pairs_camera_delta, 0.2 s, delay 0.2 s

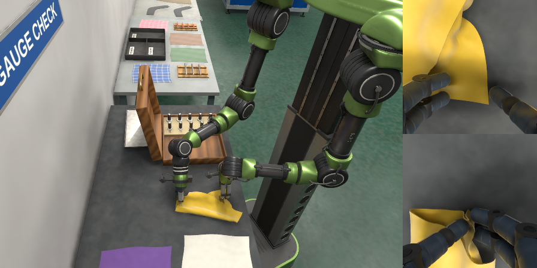R -91 268 1197, -7 75 66, -12 -67 74, 2, tips 0 -10 144, 12 9 146, -12 10 146. L 91 249 1232, -7 77 64, -12 -64 76, 42, tips 0 30 145, 12 -29 146, -12 -29 146. Base. Camera 1015, 7 -75 -66

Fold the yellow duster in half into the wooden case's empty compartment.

R: position x=+0 y=+1 z=+0 grip=+2 thumb thumb_x=+0 thumb_y=-1 thumb_z=+1 index index_x=+0 index_y=+0 index_z=+1 middle middle_x=+0 middle_y=+0 middle_z=-1 | L: position x=-1 y=+4 z=+4 grip=-1 thumb thumb_x=+0 thumb_y=+0 thumb_z=+0 index index_x=+0 index_y=+0 index_z=+0 middle middle_x=+0 middle_y=+0 middle_z=+0 | base forward=+0 left=+0 turn_left=+0.0
